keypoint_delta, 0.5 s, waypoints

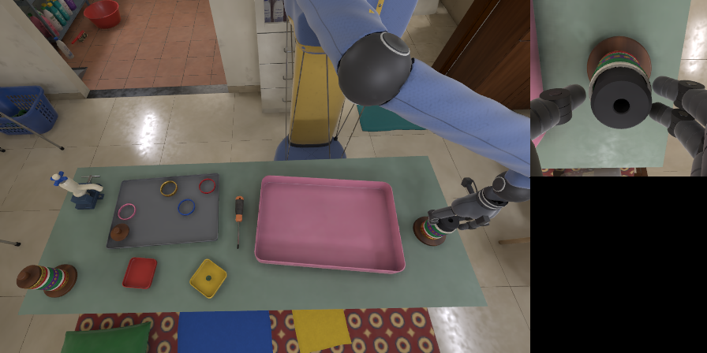R 571 798 250, 1 100 -1, 100 -1 -5, 67, tips 0 -46 173, 15 44 175, -15 44 175. Base. Camera 914, -3 88 48, 100 4 0

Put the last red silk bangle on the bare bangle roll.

R458434510510500502488500498t500505492i500495491m500495491 B500500500
